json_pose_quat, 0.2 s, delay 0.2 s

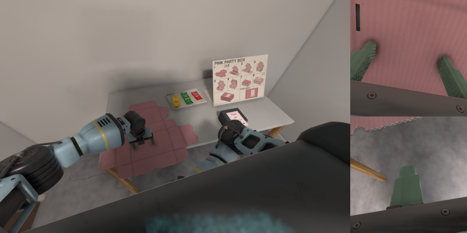R 266 -61 777, 70 0 -71, 1 -100 0, 0. L 495 42 795, 2 0 -100, -2 -100 0, 90. Base. Head -17 49. Camera 118 -23 1415, 63 -19 -75, -30 -96 0
{"right": {"position": [0.266, -0.061, 0.777], "rotation": [0.000, -0.926, -0.003, -0.378], "gripper": 0.000}, "left": {"position": [0.495, 0.042, 0.795], "rotation": [0.001, 1.000, -0.008, 0.010], "gripper": 0.090}, "base": [0.000, 0.000, 0.000], "head": [-0.300, 0.851]}

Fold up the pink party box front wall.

{"right": {"position": [0.267, -0.061, 0.776], "rotation": [0.000, -0.926, -0.003, -0.377]}, "left": {"position": [0.478, 0.042, 0.784], "rotation": [-0.001, 1.000, -0.012, 0.006]}, "head": [-0.298, 0.850]}
